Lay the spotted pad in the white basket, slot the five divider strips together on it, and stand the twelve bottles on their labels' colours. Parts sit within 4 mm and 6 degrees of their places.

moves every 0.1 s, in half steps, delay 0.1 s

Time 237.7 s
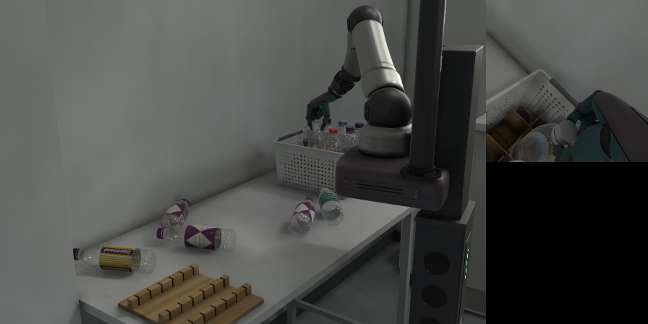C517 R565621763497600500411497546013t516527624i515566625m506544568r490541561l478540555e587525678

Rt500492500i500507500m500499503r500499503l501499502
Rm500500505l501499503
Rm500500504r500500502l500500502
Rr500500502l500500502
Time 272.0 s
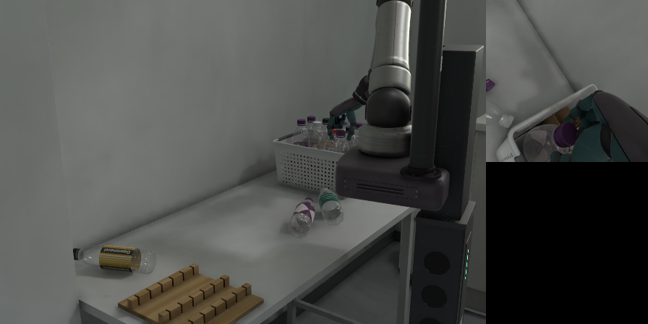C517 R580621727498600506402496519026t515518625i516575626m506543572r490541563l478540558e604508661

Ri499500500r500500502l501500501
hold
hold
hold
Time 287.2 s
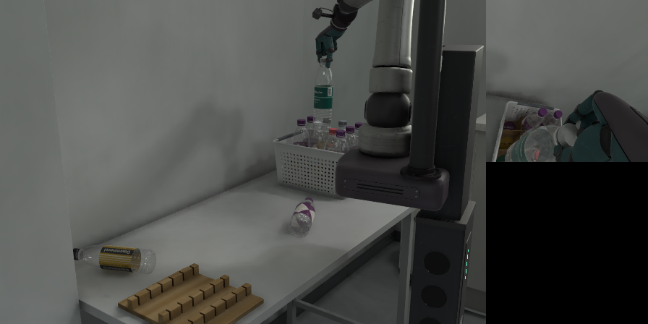C517 R567560738499600502460498592011t515528624i515563626m507544569r490541561l479540555e597490628

hold
hold
hold
R501498496
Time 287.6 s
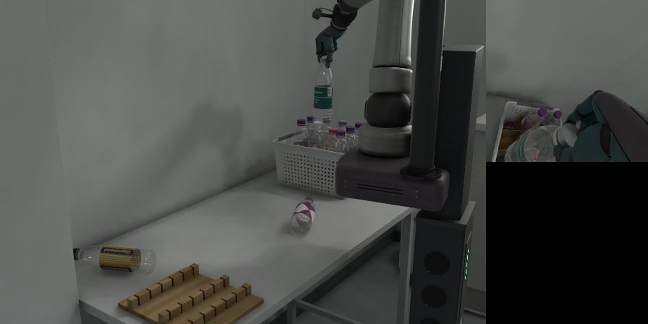C517 R567561738499600502460498591011t515528624i515563626m507544569r490541561l479540555e597490628

hold
hold
hold
hold
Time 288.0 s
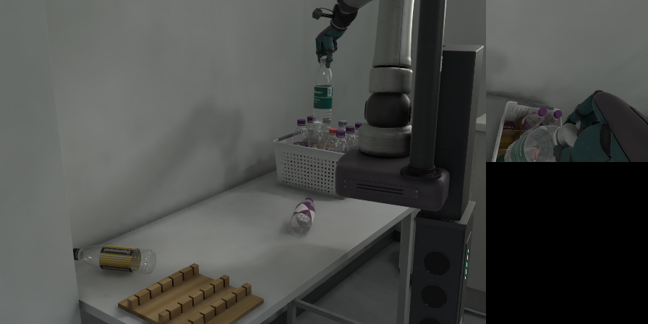C517 R567560737499600502460498591011t515528624i515563626m507544569r490541561l479540555e597490627

R501526498503500495500
R502554501507500493500
R502590501509500491500
R500612500
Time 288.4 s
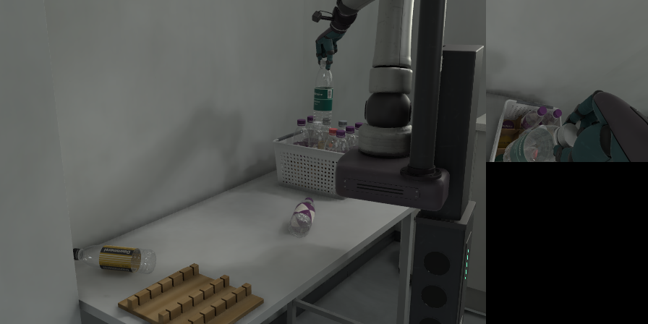C517 R567564738501600504460497591011t515528624i515563626m507544569r490541561l479540555e596490628

R501626498
R501628498
R501620498
R501608498
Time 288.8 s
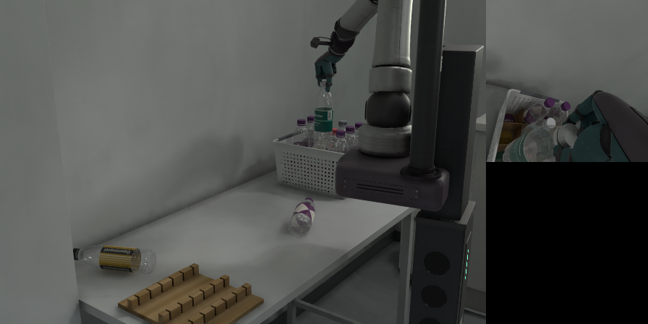C517 R568583738504600506460496591011t515528624i515563626m507544569r490541561l479540555e597492634

R502592497
R500584497
R500584497
R500588497
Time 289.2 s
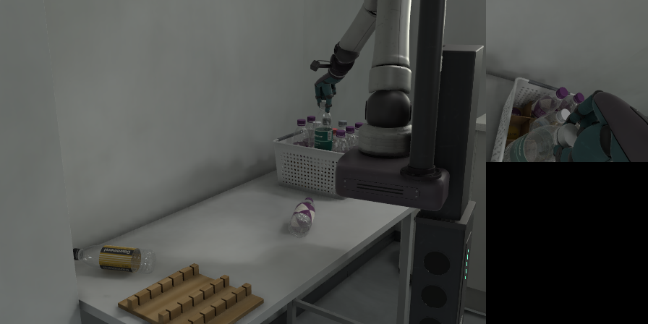C517 R568600738503600506460496591011t515528624i515563626m507544569r490541561l479540555e599496643

R501588498
R501580498
R501564498
R502548497t501504500i500496499
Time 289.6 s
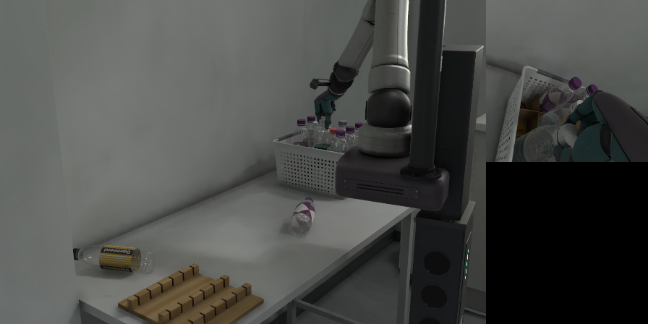C517 R567615738503600506460496591011t515528624i515563626m507544569r490541561l479540555e599501652

R501528496t500501500i500499500
Rt500499500i500501500
Rt500497500i500503500
Rt500495500i500505500
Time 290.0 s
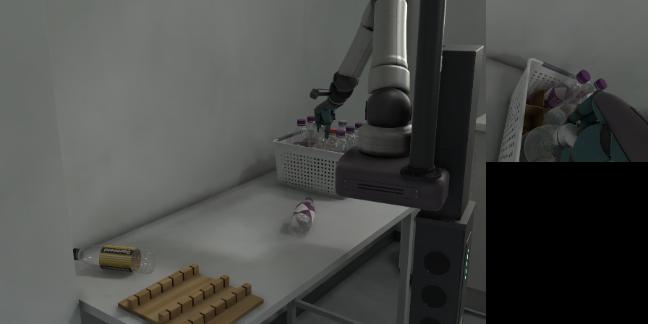C517 R568621738504600506460496591012t515527625i515564626m507544569r490541561l479540555e600504656

Rt500489499i500513499m500500502r500500502l500500502
Rt500494500i500509500m500499503r500499503l500499502
Rm500499503l500499503
Rm499500504r500500502l500500502
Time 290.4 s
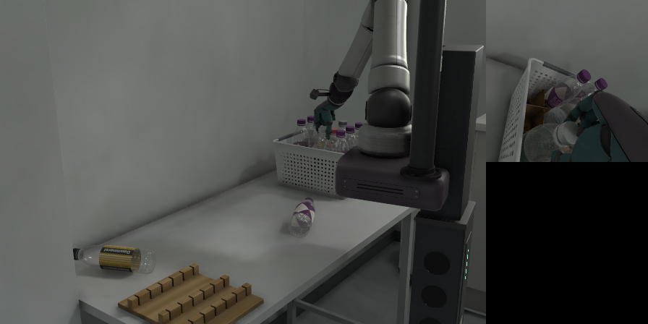C517 R568621738504600506460496591026t515518624i515575626m507543570r490541563l478540557e599504656

Rr500500502
hold
Rl501500501
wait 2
R501468498t500499500i500501500
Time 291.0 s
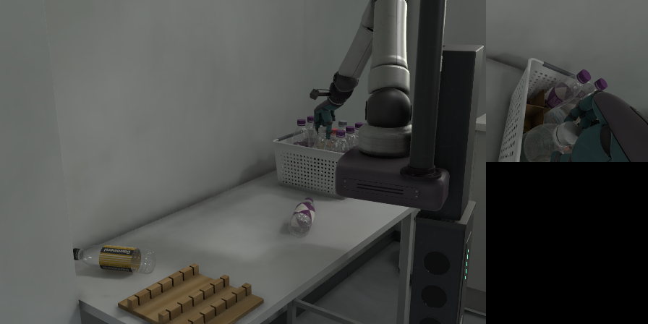C517 R568621738504600506460496591026t515519625i515575626m506543574r490540566l479539560e599504656

R495440497500500497500
R476426488504494488500
R456436476507488476500
R440460470509486470500
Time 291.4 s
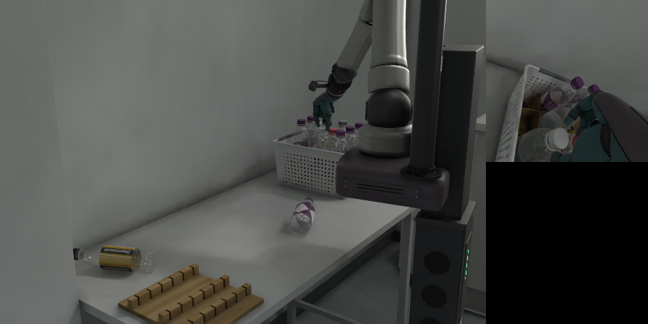C517 R566613737507600507458496591027t515518625i515576626m506543574r490540566l479539560e597500652

R436478470510484468500
R439492469510484468500
R440498468511484466500
R439500465511482466500
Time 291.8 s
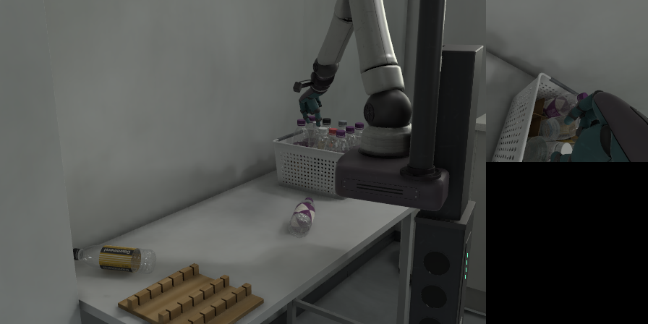C517 R556609733524596514450500586027t515518625i515576626m506543574r490540566l479539560e577496643

R435498460511480466500
R436498452512478465500
R436502445512474465500
R436502438514470466500
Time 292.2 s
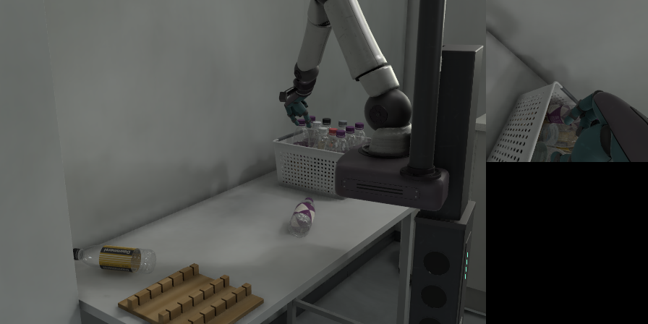C517 R547609726540589523441505580027t515518625i515576626m506543574r490540566l479539560e556498633

R441506427513466468500
R446514416511464471500
R462534405507462476500
R476556398503460482500
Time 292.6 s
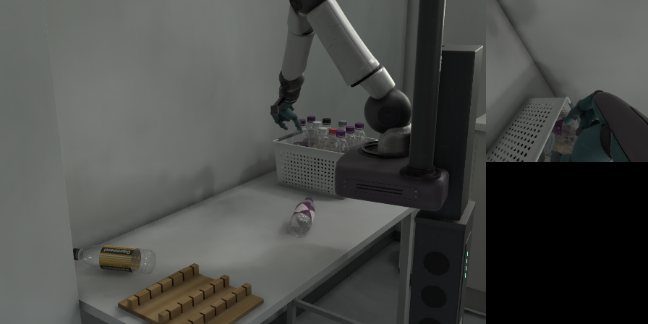C517 R537610715549578538428512568027t515518625i515576626m506543574r490540566l479539560e540503617

R496576394497460490500e464526450
R513584394493462500500e472522478
R529586396487464508500e481516509
R542584398484464516500e487514540
